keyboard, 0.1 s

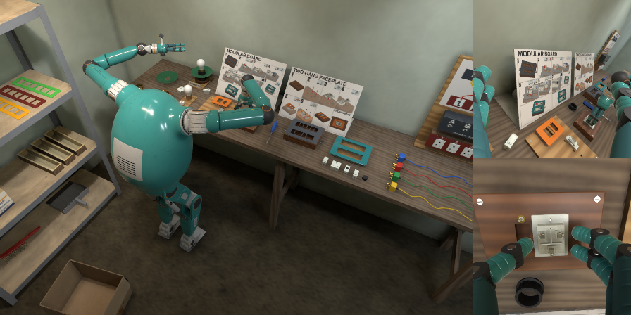R 40 1286 1533, -8 99 -6, -89 -4 45, 41, tips 0 -30 145, 12 29 146, -12 29 147. L -320 1008 1815, 98 7 16, 18 -35 -92, 126, tips 0 75 145, 12 -74 147, -12 -74 147. Base. Camera 2171, 0 73 68, 100 0 0

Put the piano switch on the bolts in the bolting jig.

R> r5
